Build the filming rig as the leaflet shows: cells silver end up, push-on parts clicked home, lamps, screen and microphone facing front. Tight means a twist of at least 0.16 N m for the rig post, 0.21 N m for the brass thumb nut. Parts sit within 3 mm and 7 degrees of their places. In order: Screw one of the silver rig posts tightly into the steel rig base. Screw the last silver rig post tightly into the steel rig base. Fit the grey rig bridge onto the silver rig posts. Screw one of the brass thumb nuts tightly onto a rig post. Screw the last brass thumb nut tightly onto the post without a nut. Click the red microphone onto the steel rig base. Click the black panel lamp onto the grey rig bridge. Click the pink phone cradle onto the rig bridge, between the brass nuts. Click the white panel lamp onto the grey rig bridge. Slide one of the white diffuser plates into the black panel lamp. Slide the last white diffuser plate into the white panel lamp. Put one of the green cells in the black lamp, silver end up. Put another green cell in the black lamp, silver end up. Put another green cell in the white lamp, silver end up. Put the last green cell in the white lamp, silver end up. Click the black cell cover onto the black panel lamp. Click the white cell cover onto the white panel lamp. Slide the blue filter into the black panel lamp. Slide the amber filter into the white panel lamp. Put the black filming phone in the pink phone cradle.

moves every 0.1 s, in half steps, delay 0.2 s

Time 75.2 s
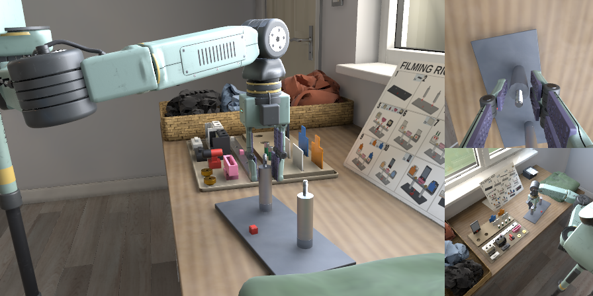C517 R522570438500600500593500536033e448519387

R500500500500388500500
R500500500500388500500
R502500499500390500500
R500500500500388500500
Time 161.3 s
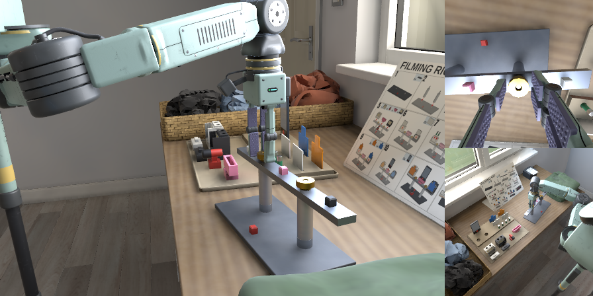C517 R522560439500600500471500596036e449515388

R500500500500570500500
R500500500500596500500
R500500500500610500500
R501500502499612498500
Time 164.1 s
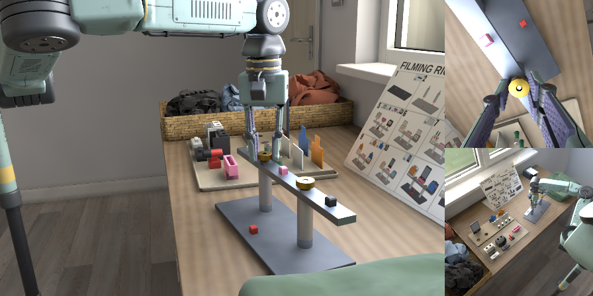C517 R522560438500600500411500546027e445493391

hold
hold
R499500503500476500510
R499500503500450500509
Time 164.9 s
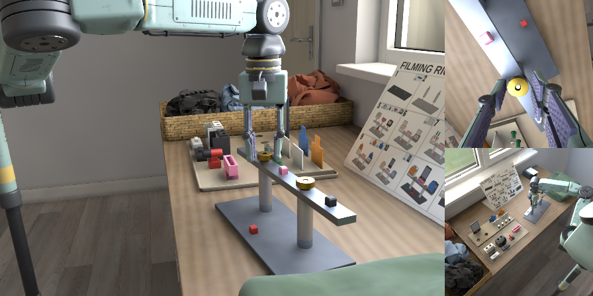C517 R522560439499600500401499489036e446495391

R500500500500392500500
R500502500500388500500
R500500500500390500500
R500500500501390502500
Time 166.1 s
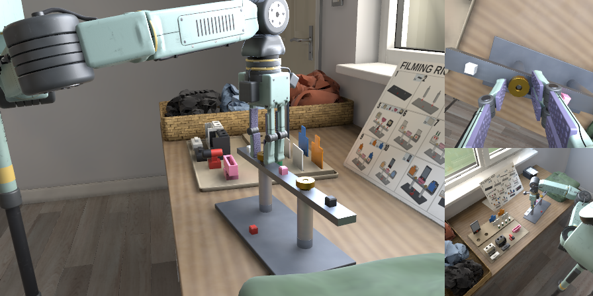C517 R522560439500600499585500447036e448509388

R500500500500392500500
R500500500501392502500e504522499
R500500500501390502500
R500500500500390500500e501494502
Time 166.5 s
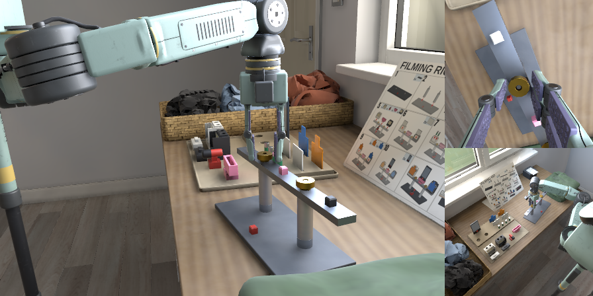C517 R522560439500600499599500515036e449513388

R500500500500392500500e494482499
R500500500500390500500
R500500500500390500500
R500500500500390500500
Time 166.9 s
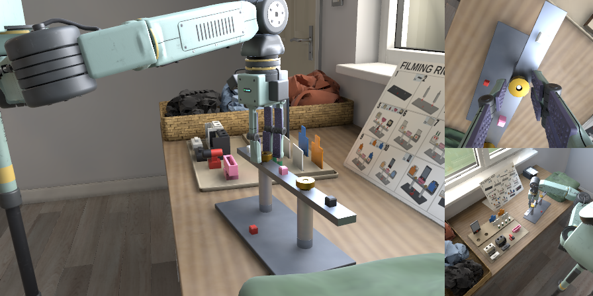C517 R522560439500600500556500583036e449512388

R500500500501390502500
R500500500501396502500
R500502500500434500500
R500500500
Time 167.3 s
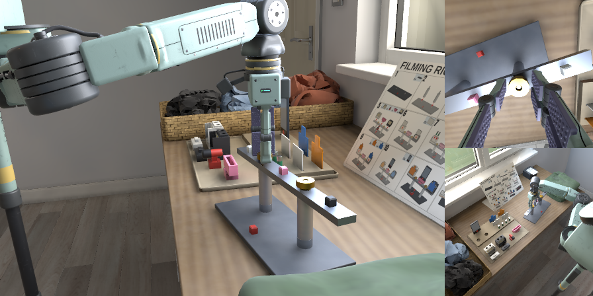C517 R522560439500600500480500598036e449515388

hold
hold
R500500500500516500481
R500500500500538500500
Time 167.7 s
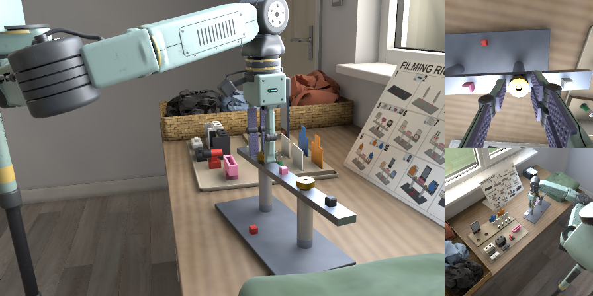C517 R522560439500600500470500595036e449515388

R500500500500570500500
R500500500500596500500
R500500500500610500500
R500500500500610500500
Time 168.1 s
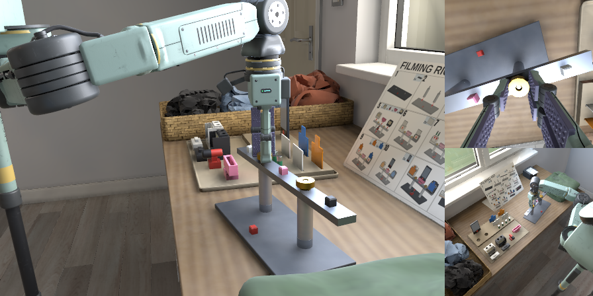C517 R522560439500600500518500598027e449513388

R500500500499612498500
R500500500499610498500
R500500500500610500500
R500500500500612500500
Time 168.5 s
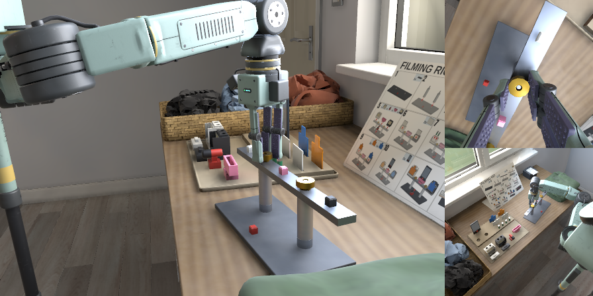C517 R522560439500600500584500554027e448510388

R500500500498612501500
R500500500498610501500
R500500500498612501500
R500500500500610500500
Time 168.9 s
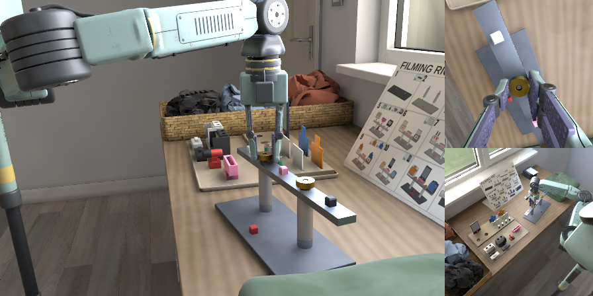C517 R522560439500600499594500465027e448506388

R500500500498614501500
R500500500498610501500
R500500500497610499500
R500500500499614498500e498484504
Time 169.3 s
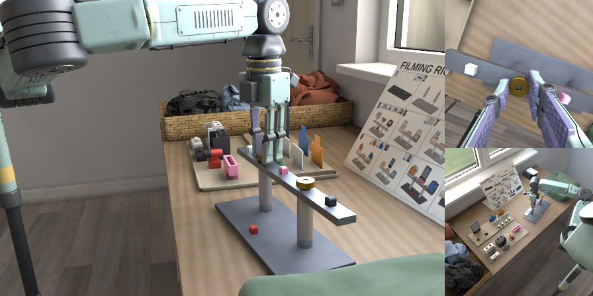C517 R522560439499600499547500412027e447501389

R500500500497612499500
R500500500497610499500
R500500500497612499500
R500500500497610499500e498488504
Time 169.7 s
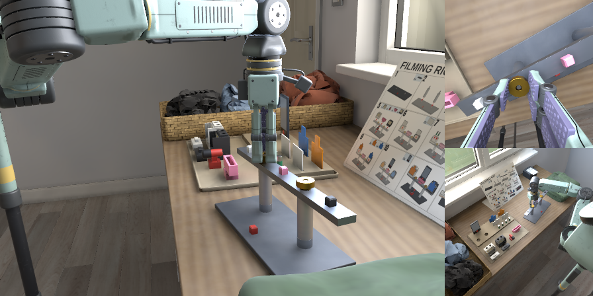C517 R522560439499600500466500406027e446497390

R500500500498612501500e500502500
R500500500498612501500
R500500500498614501500e501496502
R500500500498612501500e501506497
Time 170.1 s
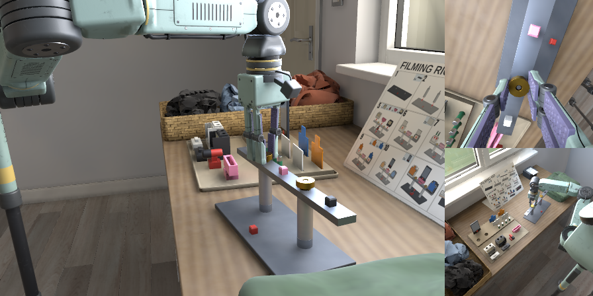C517 R522560439499600500408499462027e446495391

R500500500498610501500
R500500500500604500500
R500500500500566500500
hold
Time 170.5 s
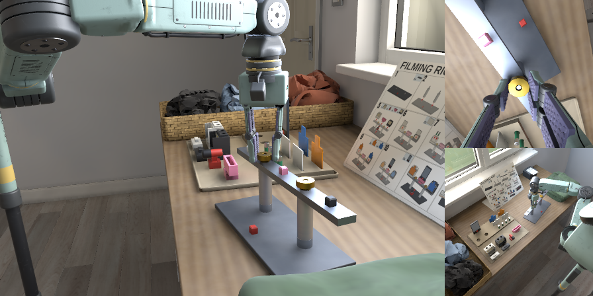C517 R522560439500600500408499540027e445493391

R500500500500504500500
hold
hold
R500500500500478500510
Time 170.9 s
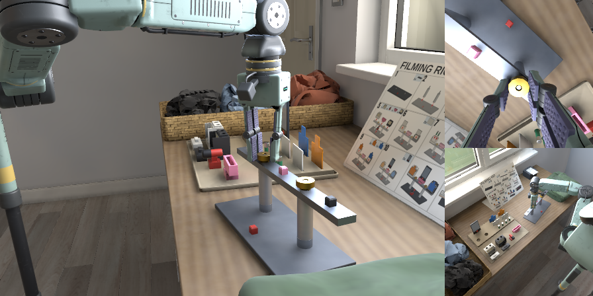C517 R522560439500600500413499550027e445492391

R500500500500452500509
R500500500500422500500
R500500500500402500500
R500500500500390500500e510534493
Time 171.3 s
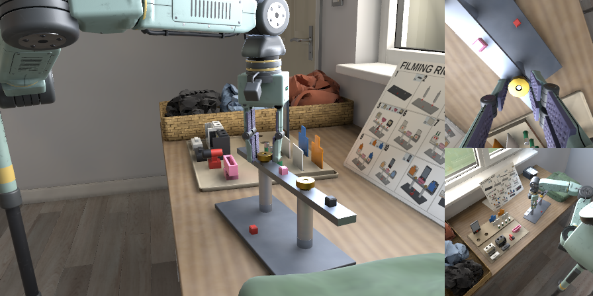C517 R522560439499600500402499519036e446494391

R500500500500388500500
R500502500500392500500
R500502500500392500500
R500500500500390500500
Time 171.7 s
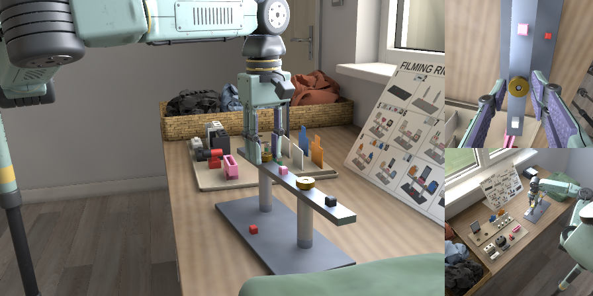C517 R522560439499600500419499442036e447501389

R501500502501390502500
R500500500500390500500
R500500500500390500500
R499500498500388500500
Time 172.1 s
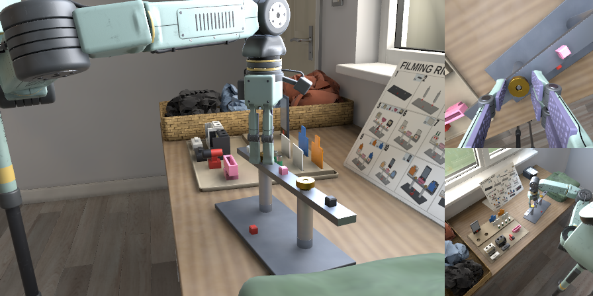C517 R522560439499600500486500401036e448505389

R500500500500388500500
R500500500500390500500
R500500500500390500500
R500500500500390500500
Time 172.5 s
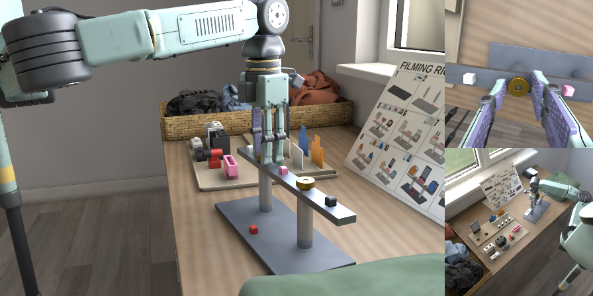C517 R522560439500600499564499423036e448509388

R500500500500390500500
R500500500501390502500e504520499
R498500501499390503500
R501500502500388500500
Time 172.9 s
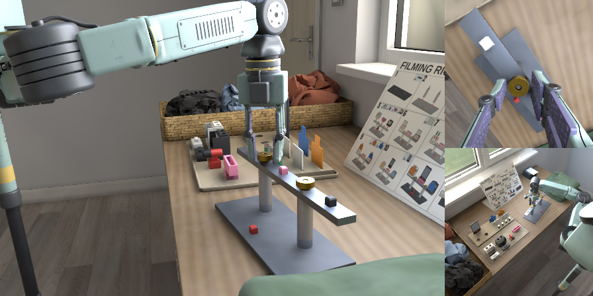C517 R522560439500600500600500493036e449512388

R500500500500390500500
R499502498500390500500e494484499
R500502500500388500500
R500498500500390500500
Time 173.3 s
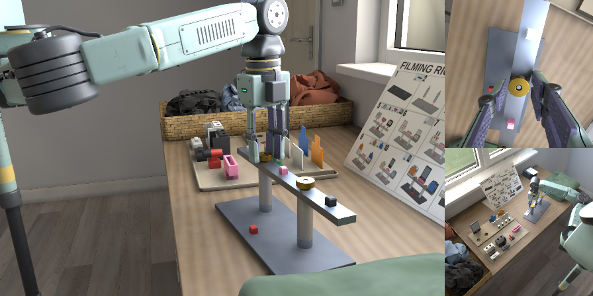C517 R522561439500600500573500569036e449513388

R501500502501390502500
R500500500500390500500
R500500500500398500500
R500500500500438500500
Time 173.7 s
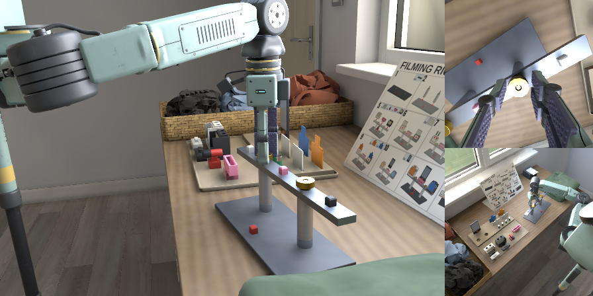C517 R522560439500600500498500600036e449514387

R500500500500476500500
hold
hold
R500500500500518500481
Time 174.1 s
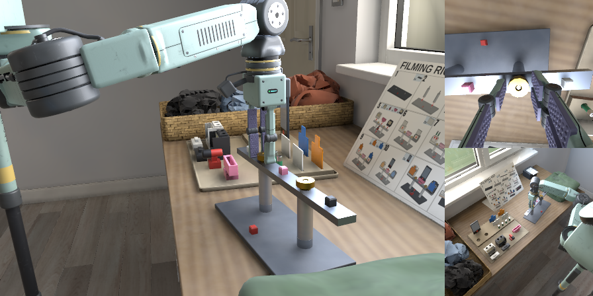C517 R522560439500600500470500595036e449515387

R500500500500540500500
R500500500500570500500
R500500500500596500500
R498500501500608500500
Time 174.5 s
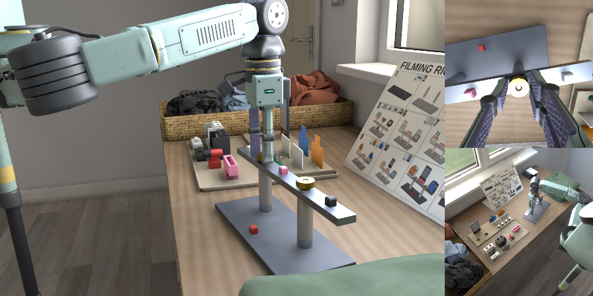C517 R522560438500600500508500600028e449514387

R498500501500612500500
R501500502500612500500
R501500502500612500500
R501500502500610500500
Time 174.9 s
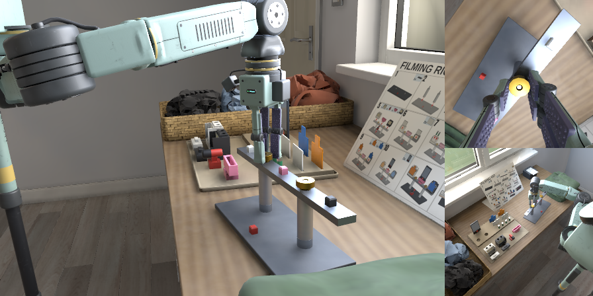C517 R522560438500600500579500561027e448511388

R501500502500610500500
R501500502499610498500
R501500502499612498500
R501500502500612500500
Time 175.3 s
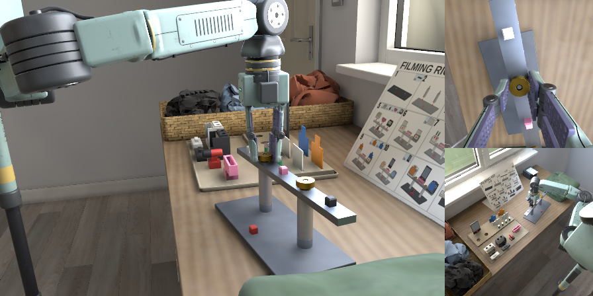C517 R522560439500600499600500494027e448507388

R501500502500612500500
R503502501499610498500e499488503
R503502501499614498500
R502502499497614499500
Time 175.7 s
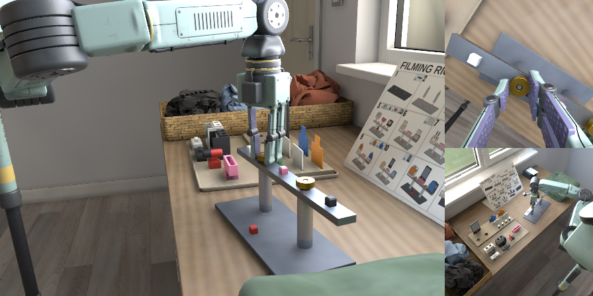C517 R522560439499600499564500423027e447503389

R502502499497610499500
R502502499497612499500
R502502499497612499500
R502502499497610499500
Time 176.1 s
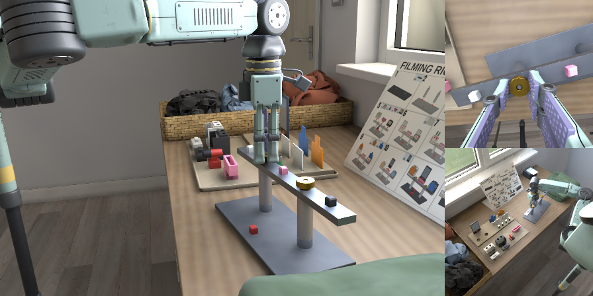C517 R522560439499600500485500401027e447498390

R500502500497612499500e498488504
R499502498498612501500e500502500
R499502498498614501500
R500500500500496500500
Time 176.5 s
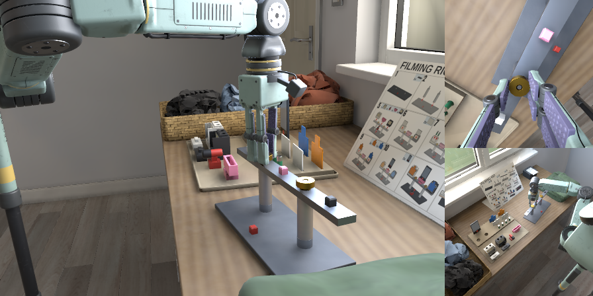C517 R522560439499600500417499444027e446496391

hold
hold
hold
hold
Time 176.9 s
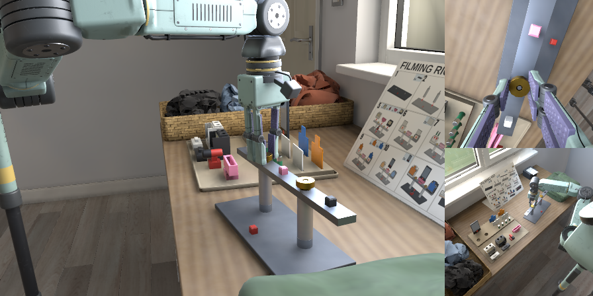C517 R522561439500600500418500443027e446496390

R500500500500520500500
R500500500500542500500
R498500501500554500500
R498500501500556500500e501508497
R499500503501556502500e505516497
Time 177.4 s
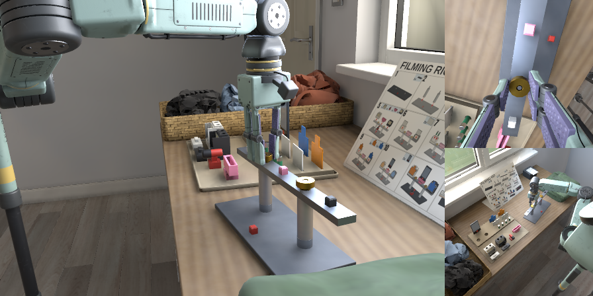C517 R522561439500600500407500464027e445494391

R499500503501554502500
R499500506500554500500
R501500504500552500500
R501500504503534501500
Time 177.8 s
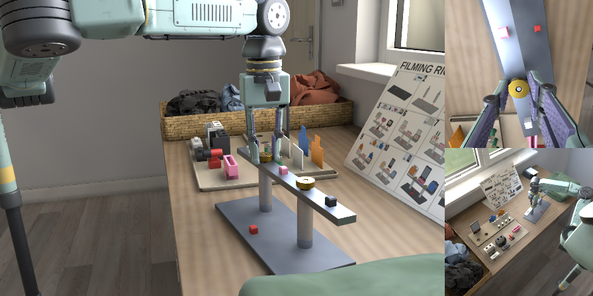C517 R522561438500600500400500498027e446495391

R501500504503516501500
hold
hold
R500500500500500500500
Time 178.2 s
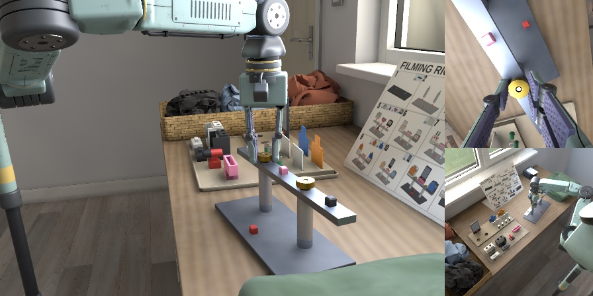C517 R522561438499600500401499516027e445494391

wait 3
R501500502500500500517
R501500504500502500500
R501498504
R499498503500502500500
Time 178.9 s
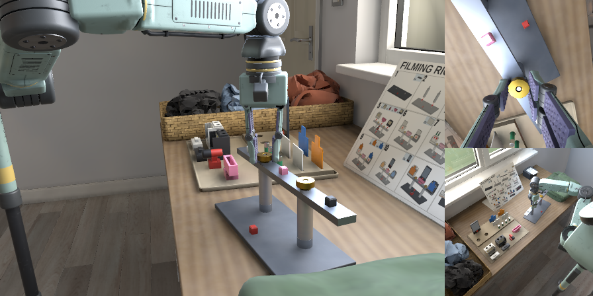C517 R522561439499600500401499517032e446493391

hold
hold
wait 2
R500492500
R500470500e499510496
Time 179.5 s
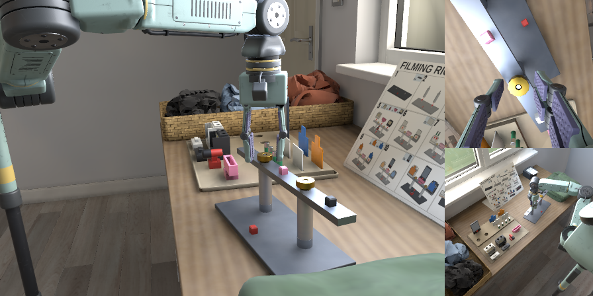C517 R522560439499600500402499518044e446493391

R498456511500492500500e502514496
R486460536500472500500e511504505
R475470566500452500500
R468482585500438500500
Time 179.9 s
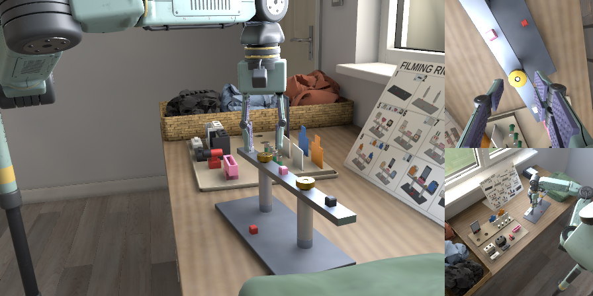C517 R520552444500600500400500504044e446494391

R465494591500430500500
R462502596500426500500
R462508594501428502500
R463518598501426502500
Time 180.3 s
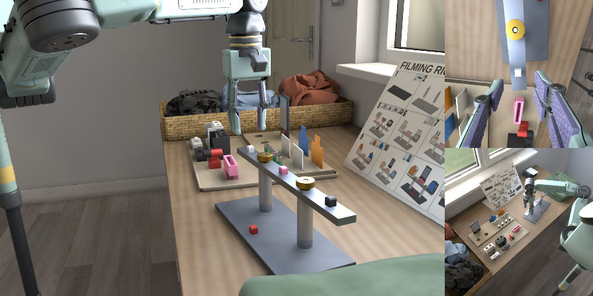C517 R513551461500600500408500460044e452494395

R463528595500428500500
R462536596500426500500e554528541
R463538595501428502500e556534544
R463542595501428502500e557532551
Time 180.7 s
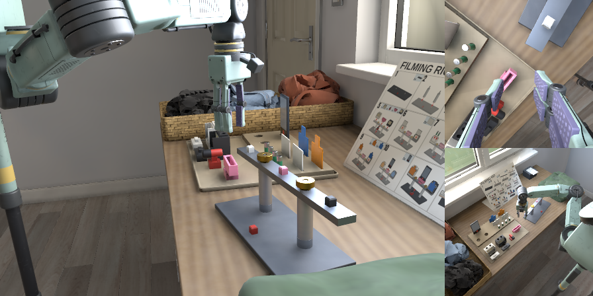C517 R504557485500600499449499414044e463498403

R463544595502428499500e554532555
R462550596502428499500
R467552583501438502500
R476550560501454502500
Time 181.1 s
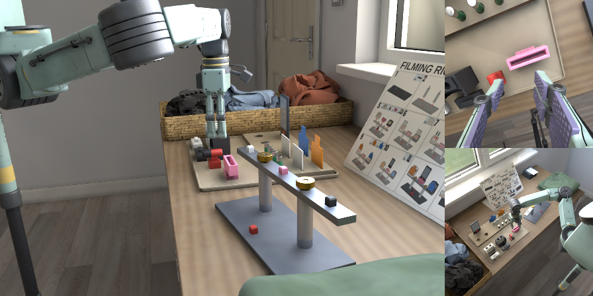C517 R497566503500600499494499400044e475505416

R486540536502474499500
R494520516502490499500
R499504503
hold
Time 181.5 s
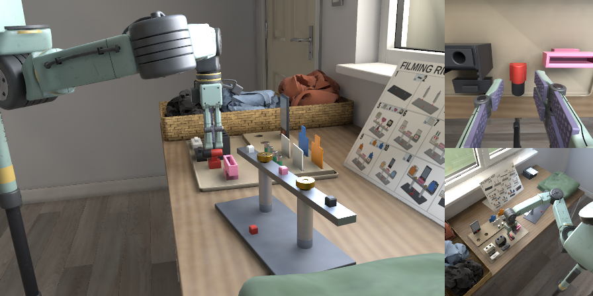C517 R493574512500600499518499402044e480510423

hold
R502516499
R503532498
R503544498
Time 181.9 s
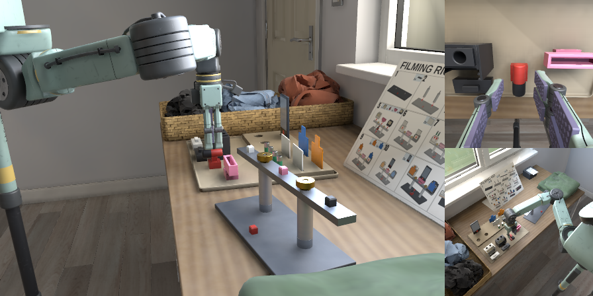C517 R494577512500600500518500402044e480510423

R503548501
R500546500
R498536501
R500520500
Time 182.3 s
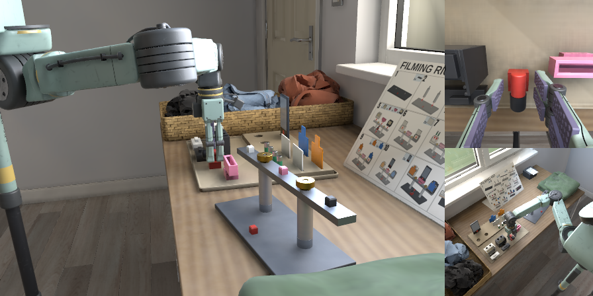C517 R494585512500600500517500402044e481515423

R500506500
hold
hold
R500500500502500499477
hold
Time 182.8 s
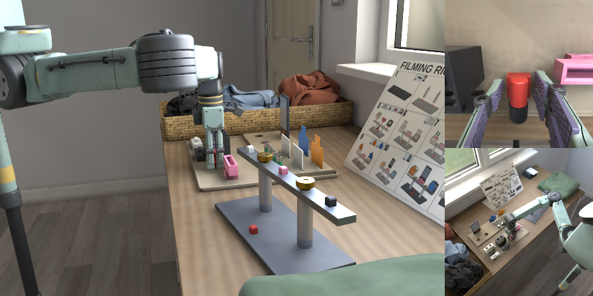C517 R494588512500600500517500402044e481516423

hold
hold
hold
hold
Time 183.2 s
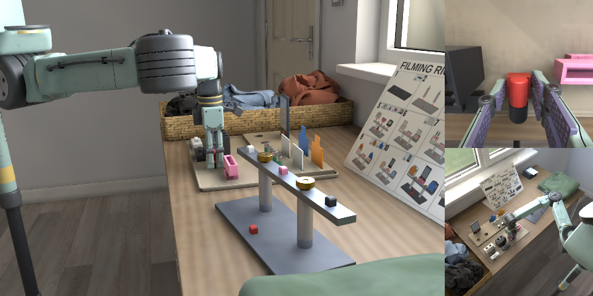C517 R494588512500600500517500402032e481516423

hold
hold
hold
hold
